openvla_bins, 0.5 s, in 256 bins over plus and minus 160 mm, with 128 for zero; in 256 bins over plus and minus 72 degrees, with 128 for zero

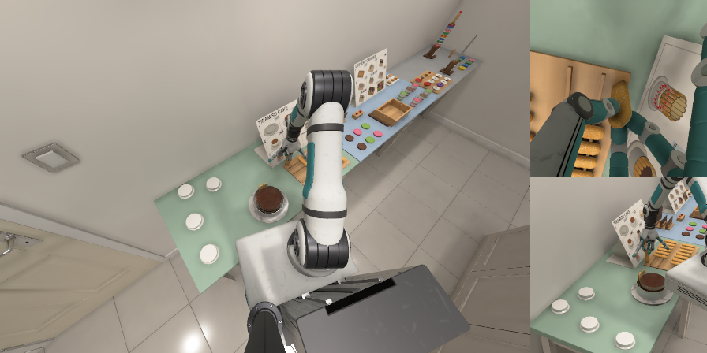R 135 -113 1020, -1 54 84, 3 -84 54, 10, tips 0 -12 146, 108 -35 134, 8 11 146, -7 11 146, -109 -35 132. Base. Camera 888, 0 -54 -84

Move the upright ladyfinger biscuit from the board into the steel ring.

99 140 79 128 153 166 0 128 128 128 123 129 131 128 128 128 128 128 129 135 131 133 128 128 128
